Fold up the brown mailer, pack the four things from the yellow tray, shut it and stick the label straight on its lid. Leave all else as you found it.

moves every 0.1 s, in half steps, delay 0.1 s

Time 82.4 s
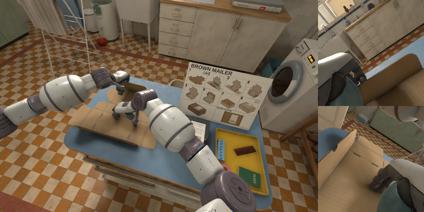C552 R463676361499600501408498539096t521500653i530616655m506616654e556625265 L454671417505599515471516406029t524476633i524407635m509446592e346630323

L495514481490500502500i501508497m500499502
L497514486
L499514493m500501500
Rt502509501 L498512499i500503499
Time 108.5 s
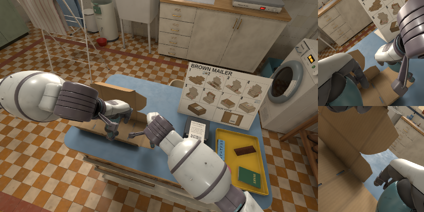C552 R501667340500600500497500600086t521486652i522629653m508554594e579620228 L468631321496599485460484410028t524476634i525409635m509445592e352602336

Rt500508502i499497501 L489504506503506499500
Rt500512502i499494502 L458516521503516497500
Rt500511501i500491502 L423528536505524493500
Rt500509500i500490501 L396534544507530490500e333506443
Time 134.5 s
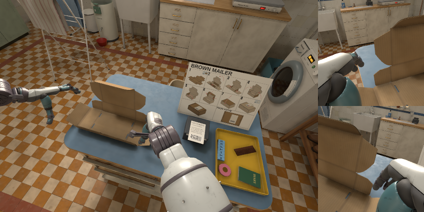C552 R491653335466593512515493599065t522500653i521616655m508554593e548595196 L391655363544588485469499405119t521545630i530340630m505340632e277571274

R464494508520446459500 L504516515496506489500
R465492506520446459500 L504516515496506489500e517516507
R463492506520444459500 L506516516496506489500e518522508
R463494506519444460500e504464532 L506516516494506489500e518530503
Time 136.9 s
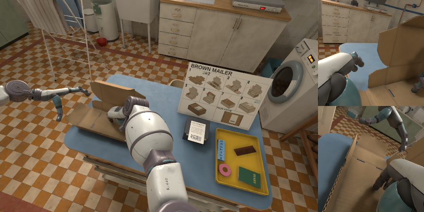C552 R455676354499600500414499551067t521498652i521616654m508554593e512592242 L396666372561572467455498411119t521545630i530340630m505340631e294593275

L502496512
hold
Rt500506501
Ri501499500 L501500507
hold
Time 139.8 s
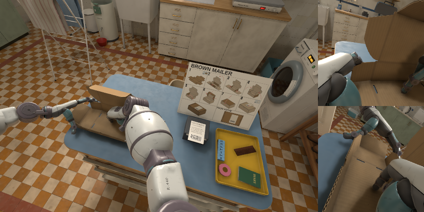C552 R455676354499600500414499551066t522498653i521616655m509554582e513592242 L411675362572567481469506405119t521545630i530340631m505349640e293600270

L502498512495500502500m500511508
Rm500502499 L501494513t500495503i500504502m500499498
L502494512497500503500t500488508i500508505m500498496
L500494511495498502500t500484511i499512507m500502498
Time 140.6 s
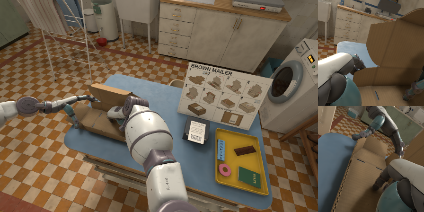C552 R455676354499600500414499551068t522498653i521616655m509556579e512592242 L410672365571567479471501404119t521529640i530353638m505359645e293594274

L502500505t500494502i500506504m500505503
L501502503t500489505i500509506m500508504
Lt501488506i500509506m500508504
L501502503t501487505i500509505m500507504
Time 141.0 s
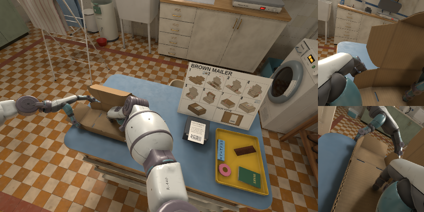C552 R455676354499600500414499551068t522498653i521616655m509556579e512592242 L410670365571567478471500404119t521518647i529362645m505367650e293593275

L503502503t501489503i500508504m500507503
L503502503t500490502i500507504m501507503
Lt500489502i500510505m501511503
L500502504t501488503i500510505m500510502
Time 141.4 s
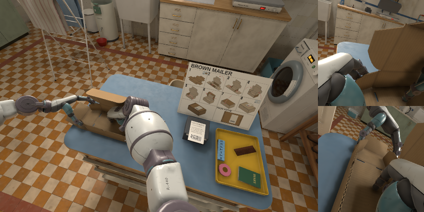C552 R455676354499600500414499551068t522498653i521616655m509556579e512592242 L410670365571567478471500404113t521506651i529371650m506375654e293592275

Lt501488503i500510505m500514500
Lt501484504i500513505m500511499
Lt501477502i501520502m500517498
Li501518500m500512499
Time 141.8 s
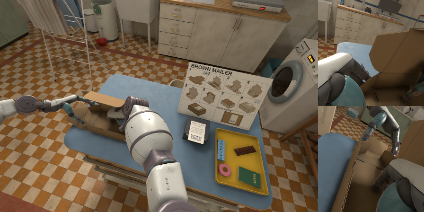C552 R455676354499600500414499551068t522498653i521616655m509556579e512592242 L410670366571567479471500404087t521493655i529382656m506389654e293592275

Li500516500
Lt501493498i500514499m500507500
Lt500500498i500511499
Lt501491497i501519498m500515499
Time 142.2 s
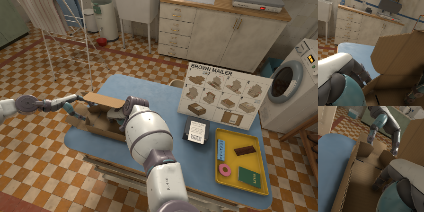C552 R455676354499600500414499551068t522498653i523616655m509556579e512592242 L410670366571567479471500404063t522478655i529390656m506398654e293592275

Lt501492498
Lt500498499i501512499
Lt500506500i500505500m500505500
Lt500509501i500503500
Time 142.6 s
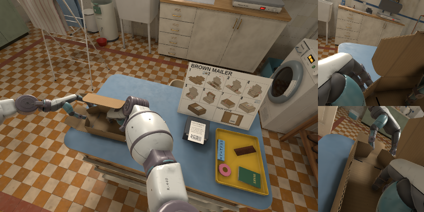C552 R455676354498600500413498550067t521498653i524615655m509556579e512592241 L410670367571567479472500404049t522473652i529399654m505407654e293592275

hold
Lt500505501i501503500m501504500
L506506496t500504500i501503500m501504499
Lt500504500i501502500m501503499
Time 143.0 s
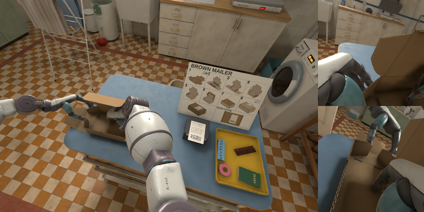C552 R455676354498600500413499550067t521498653i524615655m509556579e512592242 L410670366571567479472500404059t521481653i529398655m505406655e293592275

hold
Lt500502500
hold
L503506497500500500500t500501500
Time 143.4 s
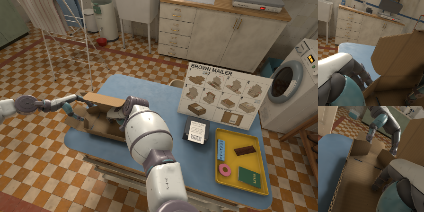C552 R455676354498600500413499550067t521498653i524615655m509556579e512592242 L410670366571567479472500404063t521484653i530396655m506405655e293592275

L497510501500494500500i500502500
L490514502500492500500t501501500
L488520503m500503500
L488520502498498499500
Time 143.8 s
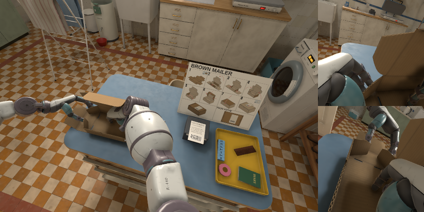C552 R455676354499600500414499550067t521498653i523615655m509556579e512592242 L408671366572567482475501403063t521486653i530398655m506407654e292591275

L493516497
Ri499495501m500500501 L496510494
Rt500508501 L500508491
L504506491
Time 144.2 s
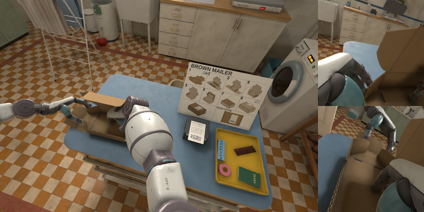C552 R455676354499600500414499551067t521498653i523615655m509556579e512592242 L407672365572567483476501403063t522486653i530398655m506407655e291592273

Rt500511501i499493500 L506506492
Rt500514501i499489500 L509504493
Rm500500499 L512502497
Rt501512501i499491501 L513502499t500501500
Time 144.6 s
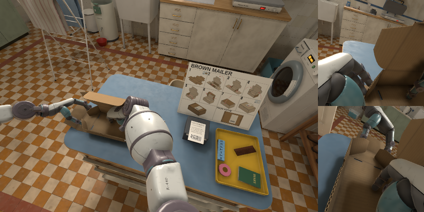C552 R455676354499600500414499551066t521499653i523615655m508556580e512592242 L407673363572567483476500403063t521486653i529397655m506408655e290591273

Rt501510501i499494501
Rt501508501i499496501
Rt501506500i499497500m500499502
Rt500507500i499496500m500499503
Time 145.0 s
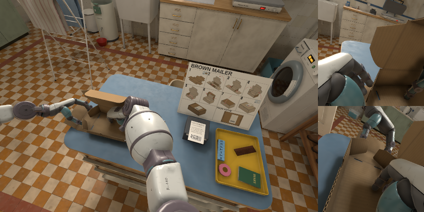C552 R455676354499600500414499551066t521499653i523615655m509556579e512592242 L409672362572567482476500403063t521487653i529398655m506408655e290590274

Rt500508501i499495500 L508504501
Rt500506501i498497500 L524500500
Rm500500501 L541500496
Rm500500503 L551502494t500506500i501493500m500482500e529468534
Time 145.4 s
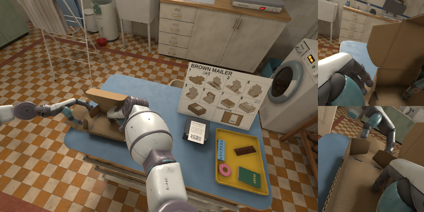C552 R455676354499600500414499551066t521498653i523615655m508555582e512592242 L411672362572567483476500403063t521487653i529398655m506408655e291589275

Rt501505500i499498500m500499504 L553506493
Ri499499500m500499504 L551506494t501505500
Rm500500504 L546508494
Rt500505501m500500503 L537506496
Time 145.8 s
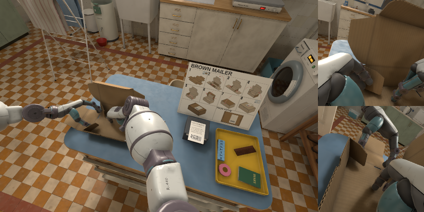C552 R455676354499600500414499551066t521498652i523615654m508554586e512592242 L420672360572567482476500403080t520492653i530392655m506392655e296584281

Rm500500503 L527506499
L522506499
Rm500500502 L520506500
L513506501
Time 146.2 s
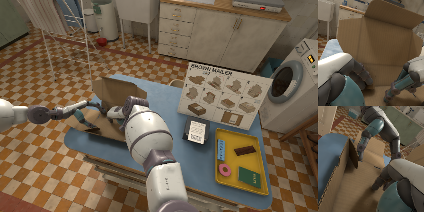C552 R455676354499600500414499551066t521499653i523615654m508554590e512592242 L426672359572567482476500403081t521492653i530391655m506391655e302579286

L507504503
Rm500500501
L503506503
hold
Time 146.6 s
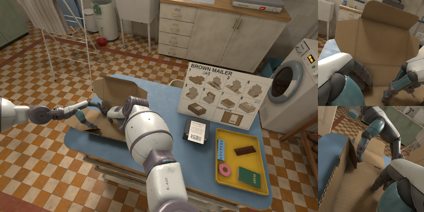C552 R455676354499600500414499551066t521499653i523615654m508554591e512592242 L427672358572567483476500403081t521492653i530391655m506391655e303577287

hold
hold
hold
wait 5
L473506512
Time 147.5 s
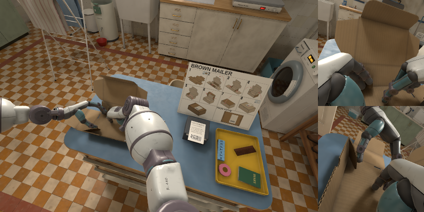C552 R455676354499600500414499551066t521499653i523615654m508554591e512592242 L427672358572567482476500403081t521492653i530391655m506391655e303578287

L442504523
Rt500502500i498500500 L414502528
L413494525
L421492520
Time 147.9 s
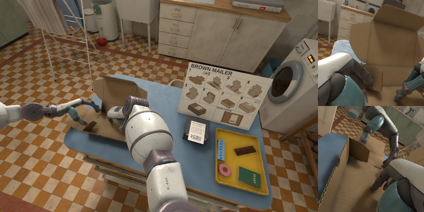C552 R455676354499600500414499551066t521499653i523615655m508554591e512592242 L415671362572567482476500403081t521492653i530391655m506391655e295586280

L442488514t500501500
L468494508
hold
hold
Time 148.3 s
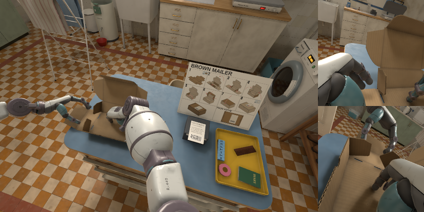C552 R455676354499600500414499551066t521498652i523615655m508554591e512592242 L405669364572567482476500403082t521493653i530391655m506391655e287589273

hold
R500504504500500500500
L500504504
hold
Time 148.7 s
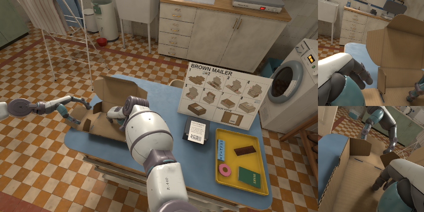C552 R455676354498600500413499550066t521499652i521616654m508554591e512592242 L405670364572567482476500403082t521494653i530391655m506391655e287590273

R502504501
hold
Rm500500502
R502516496t500500501i500501500 L517514492
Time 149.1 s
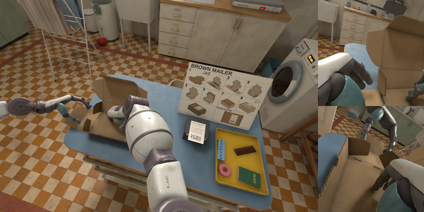C552 R455676355499600500414499551065t521500653i521616654m508554591e512592242 L405669365572567482476500403082t521494653i530391655m506391655e287589273

R505530493499502497500 L537524485
R506534492 L522520485
R508534492 L481506498
Rt501499500 L463498506
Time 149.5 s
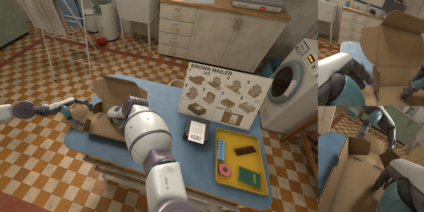C552 R455676354500600500414500551064t520501654i521618654m508554593e512592242 L408671362572567482476500403082t521493653i530391655m506391655e289590274

Ri501498501
Rt501498500
Rt502498500i502498501
hold
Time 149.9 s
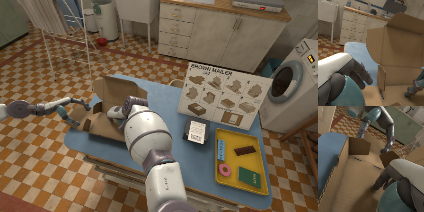C552 R455676354500600500414500551064t520501654i520617655m508554593e512592242 L404670362572567482476500403082t521493653i530391655m506391655e286590272

Ri502497500
Rt503497499 L500502504
L503504503
Rt503497499
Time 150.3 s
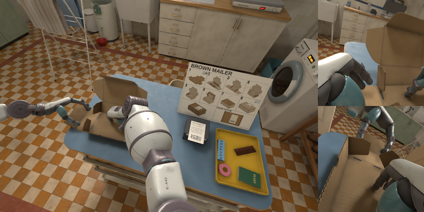C552 R455676354500600500414500551065t520500653i521617654m508554593e512592242 L404670362572567482476500403082t521493653i530391655m506391655e286591272

hold
Rt503497500i502496501
R505534493
Rt503497501 L501502507t500502500i500498500m500498500
Ri501495502 L503502512t500505500i500494500m500495500
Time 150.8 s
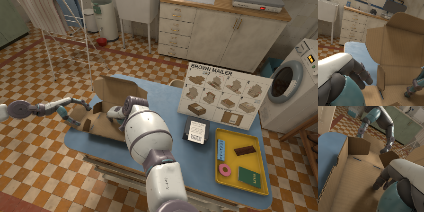C552 R455676354500600501414499551066t521500653i521617654m508554593e512592242 L405670362572567482476500403082t521494653i530391655m506391655e287591272

L506500516498502499500t500508500i500491500m500492500
L507502514498504499500t500510500i500490500m500490500
Rt504497500i502496501 L506506511498506499500t500511500i500490500m500489500
L505508509500506500500t500510499m500489500
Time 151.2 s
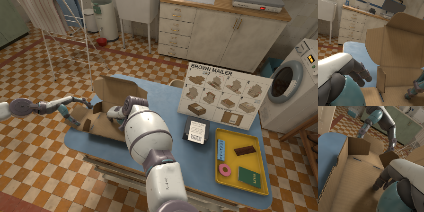C552 R455676354500600501414499551065t521500653i521616655m508554593e512592242 L406670364572566480474500403104t521504653i530380655m506380655e288593272

L506508507500506500500t500510498i500490498m500489499
Ri502496500 L508508506t500510496i500489496m500489497
L508506508498504499500t500511494i500489494m500489495
L507508509499506497500t500511493i500489493m500490493
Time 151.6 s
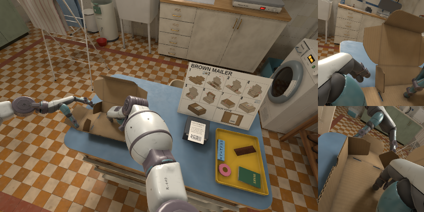C552 R455676354500600501414499551065t521500653i521616655m508554593e512592242 L407671365571566478470500404119t521518650i530367652m506366653e291596272

L508508508499506497500t503511493i500488492m500490492
L508510506500506500500t505511494i500489492m500489492
L508506508500504500500t498511492i499489491m500489491
L506508507498504499500t497510489i499489490m500490491
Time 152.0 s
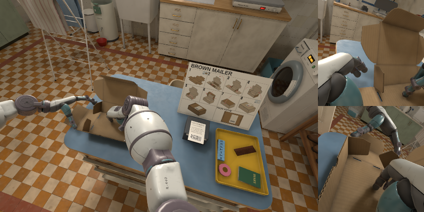C552 R455676355500600501414500551065t521500653i521616654m508554593e512592242 L408672366571566474466500406119t525532642i530353642m506352643e294599271

L506508507498506499500t497510490i500489490m500490491
Rt504497499 L508508508m500492493
L508508508500504500500t500504496
L508508508498506499500
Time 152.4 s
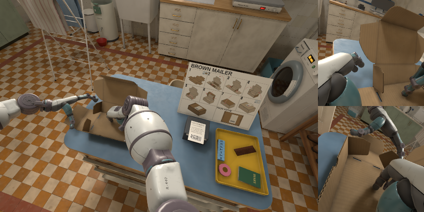C552 R455676355500600501414499551065t521499653i522616654m508554593e512592242 L409673366571565472463500407119t521543631i530341631m506340632e297601272

L508508508498506499500
L510510507500506500500
L509510504500504500500
Rt504498501 L507506503
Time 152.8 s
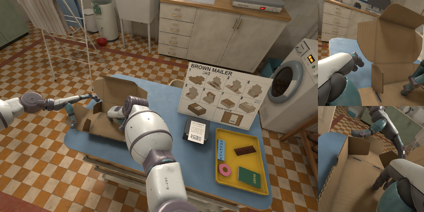C552 R455676355500600501414499551066t521499653i522617654m508554593e512592242 L410674367570565468459500409119t521544630i530340631m506339631e301603273

Ri501495502
hold
hold
hold
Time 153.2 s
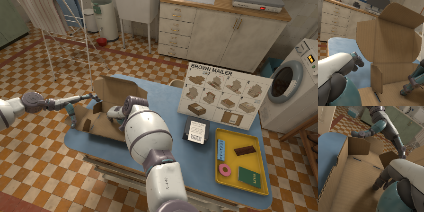C552 R455676354500600501414499551065t521500654i521616655m508554593e512592242 L411674367570564468459499409119t521544630i530340631m506339631e302604273

hold
Ri501495500 L501506503
L501508503
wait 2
Rt504498499
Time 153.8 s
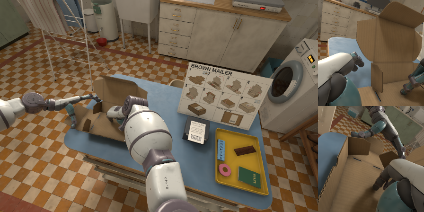C552 R455676354500600501414499551065t521499654i521616655m508554593e512592242 L411675367570564468459499409119t521544630i530340631m506339631e302604273

hold
L512508503500502500500
R508534492498502499500t504498500 L527512503500504500500
L538516499500504500500e530504511
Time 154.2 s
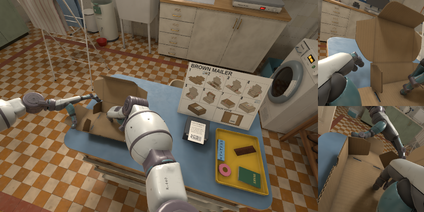C552 R455676354499600501414499551066t521499653i521616654m508554593e512592242 L412675367569564468458500409119t521544630i530340631m506339631e303604273

L538512497500504500500e524500510
L532508492
Rt504498501 L527506483499502502500
L521500481499500502500
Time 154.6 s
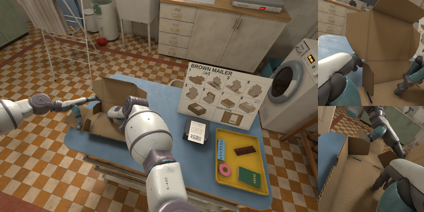C552 R455676354499600501414499551066t521499653i521616655m508554593e512592242 L419677365569564466456500410119t521544630i529340630m506339631e308605275

L518498479500496500500
Rt504499500 L515498480502490501500
Rt503499500 L516498483502484501500i503500500
Ri502496501 L516496489501478503500
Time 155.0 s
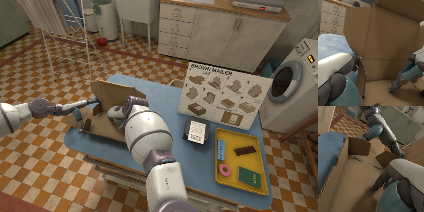C552 R455676355500600501414499552066t522499653i521616655m508554593e512592242 L422676361571564470462499408119t521544630i528340630m506339631e304604273

Rt503500500 L517496490501478503500
L524496491502482501500i503501500e494422543
L528498490501484498500t503500500
Ri501498500 L517500496502484501500t506500501
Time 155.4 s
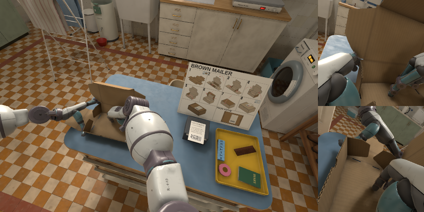C552 R456676354499600501414498552066t521497653i522613655m508554593e513592241 L424675359574564480475499403119t516545629i529342631m506339631e299594278

Rt503504501i501501500 L506500502502488501500t508500501i503498499
Ri501503500 L502502510t510500501
Rt503506501i500504500 Lt510500500i504497499
Rt503507501i500505500 Lt509500500
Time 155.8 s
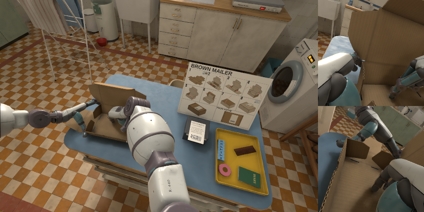C552 R456676354498600501414498552067t521496653i522611655m508554593e513592241 L424675358575564485481499402119t518545630i530341631m506339631e300583284

Rt503507501i500506500 Lt509499501i502499500
Rt504508501i500507499 Lt509499501
Ri500507499 Li501500500
Rt503509501i499508499 Lt509499501
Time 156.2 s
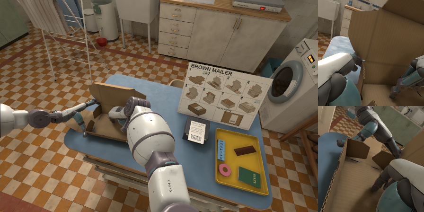C552 R457676354498600501414498551066t521497653i522612655m508554593e513593241 L424675358575564485481500402119t520545630i531340631m506339631e300583283

Ri499508499 Li500500499
Rt503509502i499509499 L509504500
Rt504510502 L507506494
R494534498i500507499 L506506492t508499501
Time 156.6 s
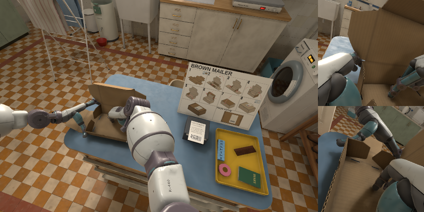C552 R457676354499600501414499551068t521497653i521617655m508554593e513592241 L424675357575564485480500402119t522545630i530340630m506339631e300583283

Rt503511501 L506508492t508499500i500499500
Ri500503499 L506506492
Rt503511501 L507506494t507499500
Ri500502499 L510506498t506499500i500501501
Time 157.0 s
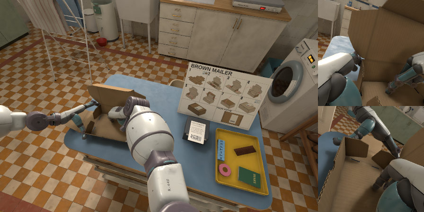C552 R457676354500600500414500551068t521498653i521619654m508554593e513592241 L423675355575564485481500402119t523544631i530339629m506339631e299580284

Rt504512501i501501500 Lt505500499
Ri501500500 L510506502t505501499i499502501
Rt504513501
Ri500499500 L509506504t504501498i500502501
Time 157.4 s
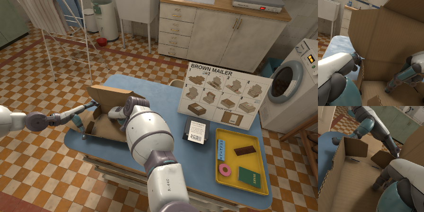C552 R457676354500600500414500551069t521498653i521619654m508554593e513592241 L423675355575564485480500402119t523543631i530339630m506339631e299579285

Rt503514502i500498501 L502506505t504501498i500502501
L495506507
Rt504515502i501497501 L492506508t504502498i500501501
L490504509
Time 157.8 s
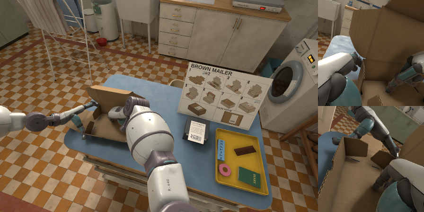C552 R457676354500600500414500551068t521498653i521619654m508554593e513592241 L423676355575564485481500402119t524543631i530341630m506339631e299580284

Ri501496501 Lt502503497
Rt504515501i501495501 Lt499502498i500499499
Lt497501499
Ri501494501 Lt497500499
